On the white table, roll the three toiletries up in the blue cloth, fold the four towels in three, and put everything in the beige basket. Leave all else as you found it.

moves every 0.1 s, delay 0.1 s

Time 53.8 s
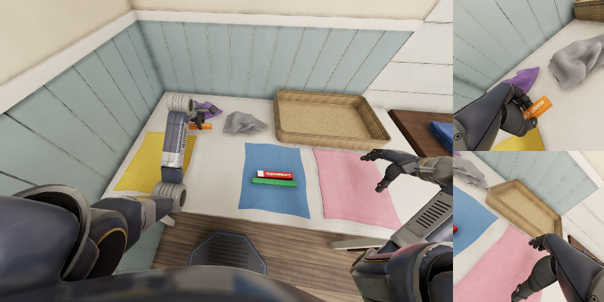C555 R625610303500600500516500599096t515488623i521606624m504606625r487607622l472604602e595616235 L474625375500600501489501401019t516471624i521436625m504437625r488439622l473441609e456617287 E508555

L540495469
L539495469t498484495m500504498
L538496470
L536498471
L533499471
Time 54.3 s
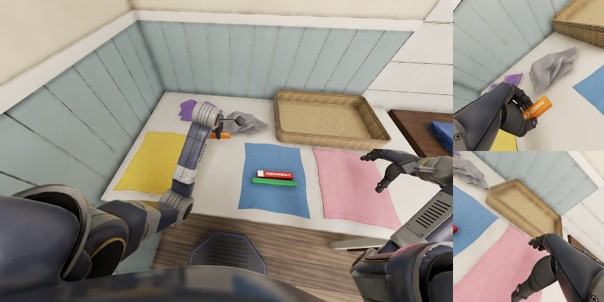C555 R625610303500600500516500599096t515488623i521606624m504606625r487607622l472604602e595616235 L498623356500600501489500401019t515471624i521437625m504438625r488439622l473441609e462620279 E508555

L532499472
L532500472
L533501470
L534501469
L534501469
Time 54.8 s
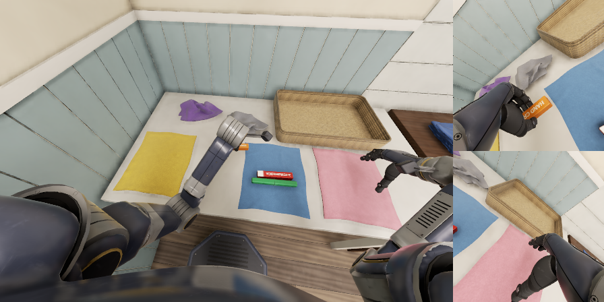C555 R625610303500600500516500599096t515488623i521606624m504606625r487607622l472604602e595616235 L517623340500600501489500401019t515471624i521437625m504438625r488439622l473441609e467621275 E508555

L535501469
L534502470
L533502471
L532503472
L530503474
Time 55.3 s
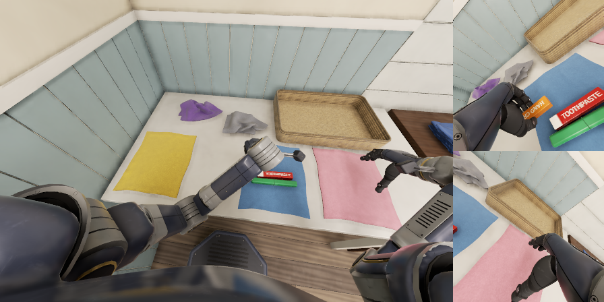C555 R625610303500600500516500599096t515488623i521606624m504606625r487607622l472604602e595616235 L534624325500600501489501401019t515471624i521437625m504438625r488439622l473441609e472620274 E508555

L529504476
L527505480t497484495
L523507483
L519509487
L514513491
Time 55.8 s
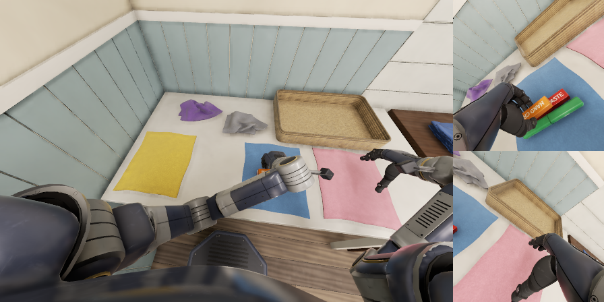C555 R625610303500600500516500599096t515488623i521606624m504606625r487607622l472604602e595616235 L549628314500600500489500401019t514471624i521437625m504437625r488439622l473441609e480617273 E508555

L509516495
L505516497
L502510498
hold
hold
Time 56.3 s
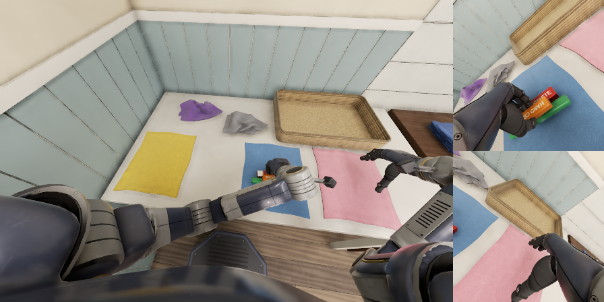C555 R625610303500600500516500599096t515488623i521606624m504606625r487607622l472604602e595616235 L554635312500600500489500401019t514471624i521437625m504437625r488439622l473441609e481618271 E508555

hold
L499500499
L499502499
L498504499
L498505498
L498505498
L499505498
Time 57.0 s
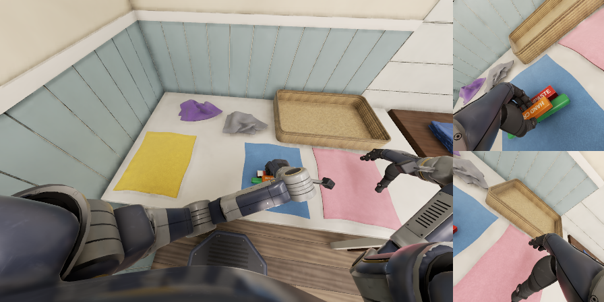C555 R625610303500600500516500599096t515488623i521606624m504606625r487607622l472604602e595616235 L553637311500600500489500401019t514471624i521437625m504437625r488439622l473441609e480618270 E508555

L499503499
hold
hold
L499500499499501500500t499492498i500504499m500502500r500502499
L499499499t499500500i500501500m500501500r500501500
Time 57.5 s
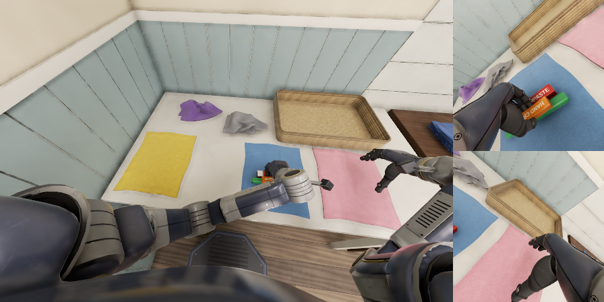C555 R625610303500600500516500599096t515488623i521606624m504606625r487607622l472604602e595616235 L553638311500600500488500401020t514472624i521437625m504437625r487439622l473441609e479619270 E508555

Lt500501500i500498500m500498500r500498500l500498500
Lt500502500i500497500m500497500r500497500l500497500
Lt500503500i500496500m500496500r500495500l500495500
Lt500506500i500493500m500493500r500490500l500492500
Lt500505500m500494500l500491500
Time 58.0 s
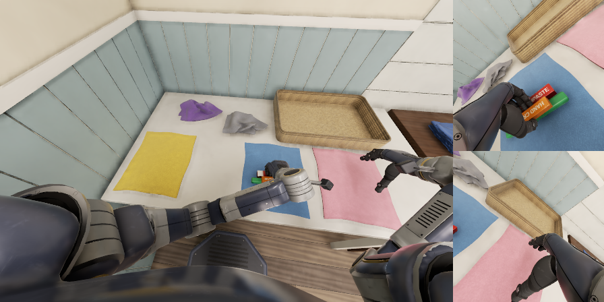C555 R625610303500600500516500599096t515488623i521606624m504606625r487607622l472604602e595616235 L553638311500600499488499401027t514475624i521433626m504434625r487434622l473436609e479619270 E508555

Lt501503500l500491500
Lm500498500l500494500
hold
hold
hold
L499491499
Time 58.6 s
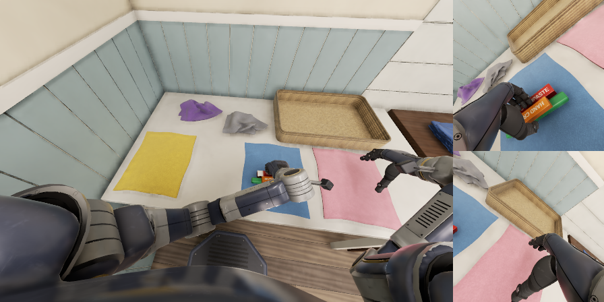C555 R625610303500600500516500599096t515488623i521606624m504606625r487607622l472604602e595616235 L553638311500600499488499401037t515479624i521428625m504428625r487427622l473426610e479619270 E508555

L499483499
L499481500
L499481500
L498481499501499500500
L499482499
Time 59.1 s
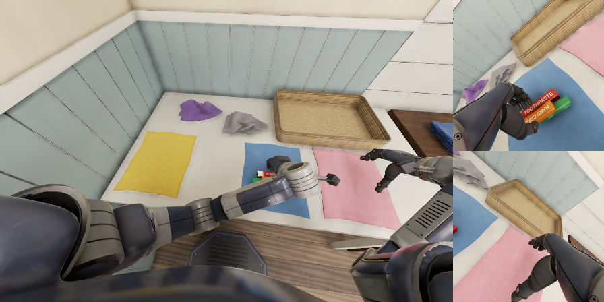C555 R625610303500600500516500599096t515488623i521606624m504606625r487607622l472604602e595616235 L553628311500600500489500401037t515479624i521428625m504428625r487427622l473426610e483616272 E508555

L499489499
hold
L499499500
hold
hold
hold
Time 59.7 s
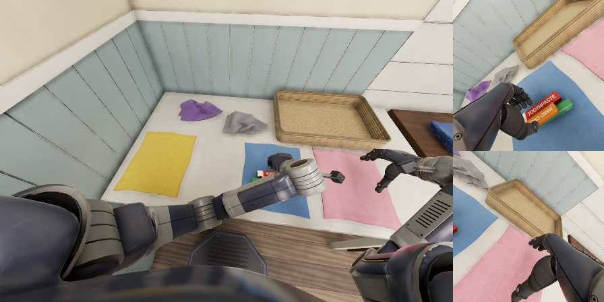C555 R625610303500600500516500599096t515488623i521606624m504606625r487607622l472604602e595616235 L553626311500600500489500401037t515479624i521428625m504428625r487427622l473426610e484615273 E508555

R499497499 L499497499
R499490499e500491500 L499490499e499490503
R499482499e500482500 L499482499e499481502
R499477499e500478500 L499478499e500478501
R498477499e501479501 L499478498e500479500
R499480499e500480500 L499480499e500480500
